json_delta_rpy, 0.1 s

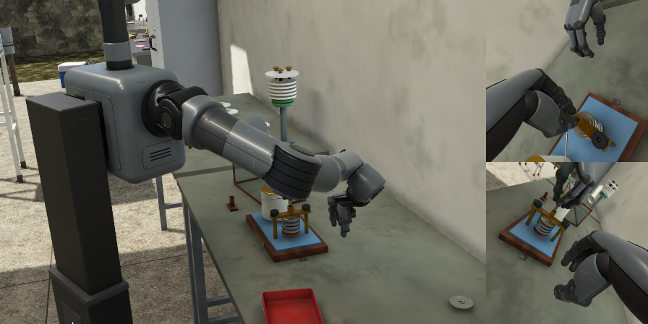R 482 -316 132, 6 14 -99, 51 85 15, 34, tips 17 21 123, 26 72 124, 6 72 124, -13 40 67. L 488 -121 168, 0 0 -100, -62 78 0, 4, tips 17 -33 123, 24 -50 124, 6 -57 125, -13 -48 121. Base. Camera -629 -1216 837, 61 71 -34, 74 -67 -6

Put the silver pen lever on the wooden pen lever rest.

{"left": {"position": {"x": 1.0, "y": 4.8, "z": 10.0}, "grip": 0.00}}
